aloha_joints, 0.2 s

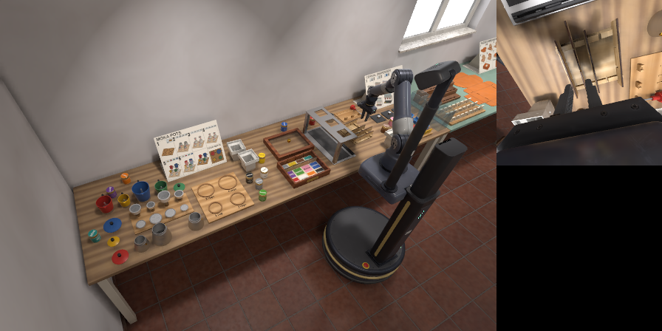R joints 24 51 79 0 50 62, 522 -201 176, 0 0 -100, 100 7 0, 26. Torso joints 589. Base. Camera -680 1373 1510, 62 -32 -72, -45 -89 1
[0.411, 0.886, 1.379, 0.002, 0.872, 1.086, 0.23, 0.589, 0.000, 0.000, 0.000]

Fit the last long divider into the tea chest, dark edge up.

[0.419, 0.987, 1.366, -0.001, 0.780, 1.081, 0.23, 0.589, 0.000, 0.000, 0.000]
